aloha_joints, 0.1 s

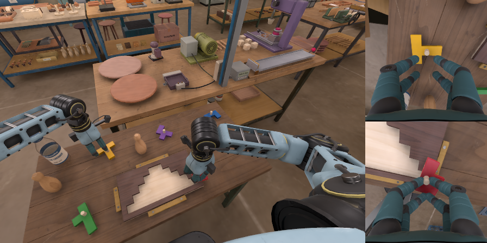R joints 31 50 -53 135 -123 104 -38, 318 -164 77, 0 0 -100, 28 -96 0, 6, tips 19 -10 130, 19 12 131, -19 5 130, -19 -5 130. L joints 83 27 -100 68 -91 76 -118, 565 158 63, 0 0 -100, -94 -34 0, 26, tips 19 21 131, 19 -21 131, -19 -21 131, -19 21 131. Torso joints 576. Base. Camera 126 -29 605, 61 -24 -75, -37 -93 0
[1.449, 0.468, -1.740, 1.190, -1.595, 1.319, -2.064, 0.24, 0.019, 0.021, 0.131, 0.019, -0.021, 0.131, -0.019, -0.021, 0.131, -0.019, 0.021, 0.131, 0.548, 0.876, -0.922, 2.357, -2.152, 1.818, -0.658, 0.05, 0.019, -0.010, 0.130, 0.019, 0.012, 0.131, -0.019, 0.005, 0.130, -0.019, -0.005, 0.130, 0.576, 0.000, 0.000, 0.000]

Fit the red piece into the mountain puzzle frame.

[1.449, 0.468, -1.740, 1.190, -1.595, 1.318, -2.064, 0.24, 0.019, 0.021, 0.131, 0.019, -0.021, 0.132, -0.019, -0.021, 0.132, -0.019, 0.022, 0.131, 0.726, 0.737, -1.126, 2.301, -2.144, 1.823, -0.942, 0.00, 0.019, 0.005, 0.123, 0.019, -0.013, 0.118, -0.019, -0.017, 0.117, -0.019, 0.016, 0.116, 0.576, 0.000, 0.000, 0.000]
